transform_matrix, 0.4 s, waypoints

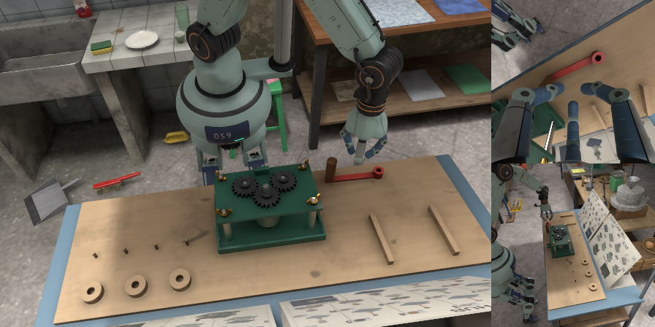R 356 324 117, 0 0 -100, 85 53 0, 29, tips 0 -24 145, 19 11 145, -19 11 145. Base. Camera 954 20 795, -68 2 -74, 11 99 -8
matrix: -0.527 0.850 0.003 0.356 0.850 0.527 -0.001 0.324 -0.003 0.002 -1.000 0.117; gripper: 0.029; thumb: 0.000 -0.024 0.145; index: 0.019 0.011 0.145; middle: -0.019 0.011 0.145
base: 0.000 0.000 0.000

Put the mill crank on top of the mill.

matrix: -0.464 0.886 0.004 0.341 0.886 0.464 0.006 0.395 0.004 0.006 -1.000 0.066; gripper: 0.038; thumb: 0.000 -0.027 0.147; index: 0.024 0.014 0.146; middle: -0.023 0.013 0.146
